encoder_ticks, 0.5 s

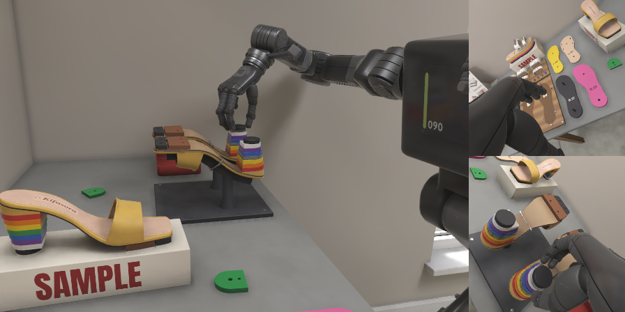R joints 135 93 -111 129 89 -68 16, 388 -336 166, 2 0 -100, 93 37 2, 43, tips 15 18 125, 24 75 125, 7 76 126, -10 40 62, -21 39 57. L joints 121 71 -59 133 100 -107 63, 324 264 316, 0 0 -100, -100 0 0, 96, tips 15 12 123, 21 -106 124, 4 -106 125, -13 -107 122, -28 -104 102. Torso joints 213. Base. Camera 708 534 343, -32 -91 -27, -94 33 1
3584,3107,783,3516,3060,1278,2234,43,15,18,125,24,75,125,7,76,126,-10,40,62,-21,39,57,3430,2852,1373,3559,3187,835,2760,96,15,12,123,21,-106,124,4,-106,125,-13,-107,122,-28,-104,102,213,0,0,2048

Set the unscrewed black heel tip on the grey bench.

3621,2906,714,3614,2825,967,3116,37,15,23,125,24,72,125,7,72,126,-10,40,66,-22,39,60,3430,2852,1373,3559,3187,834,2760,96,15,12,123,21,-106,124,4,-106,125,-13,-107,122,-28,-104,102,213,0,0,2048
